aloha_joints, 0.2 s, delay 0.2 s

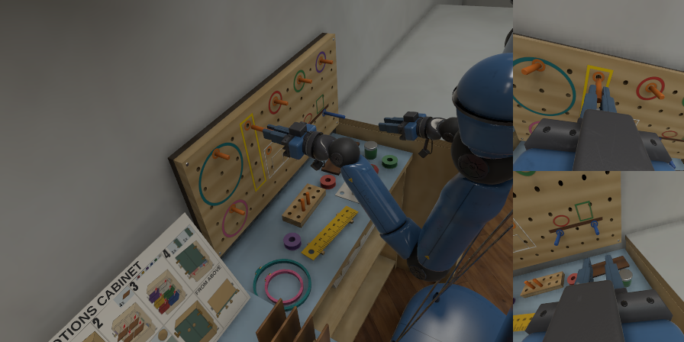R joints 5 -36 138 -6 -25 7, 428 -258 230, 96 -13 -23, -14 -99 -1, 25. L joints -13 4 132 -16 -48 13, 604 138 414, 100 -2 0, -2 -100 3, 11. Torso joints 664. Base. Camera 37 819 1016, 53 -56 -64, -80 -57 -17
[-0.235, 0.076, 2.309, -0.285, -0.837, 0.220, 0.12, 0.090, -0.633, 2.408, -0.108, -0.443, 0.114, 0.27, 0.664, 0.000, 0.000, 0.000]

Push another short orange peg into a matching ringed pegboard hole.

[-0.234, 0.100, 2.277, -0.297, -0.829, 0.229, 0.00, 0.091, -0.631, 2.407, -0.107, -0.445, 0.114, 0.27, 0.664, 0.000, 0.000, 0.000]
